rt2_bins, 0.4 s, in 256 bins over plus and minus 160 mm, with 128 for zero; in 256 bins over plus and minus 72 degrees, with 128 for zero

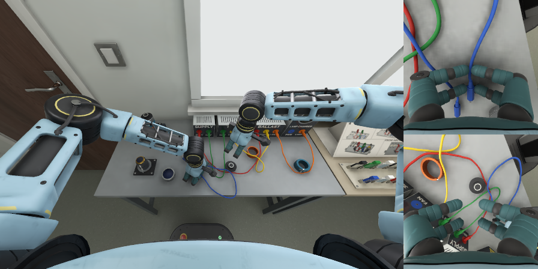R 419 -143 125, -1 0 -100, -80 60 0, 23, tips 18 -19 109, 19 20 109, -19 20 109, -19 -20 109. L 363 22 -9, 0 -1 -100, -85 53 -1, 2, tips 19 8 108, 19 -10 108, -19 -14 108, -19 14 108. Base. Head 0 52. Camera 127 -1 593, 62 0 -79, 0 -100 0

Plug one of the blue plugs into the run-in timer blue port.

0 128 128 128 128 128 128 202 128 128 128 128 128 128 128 128 128 128 128 128 127 128 128 128 128 128 255 128 120 117 128 143 111 128 147 111 128 109 112 128 128 128 128 128
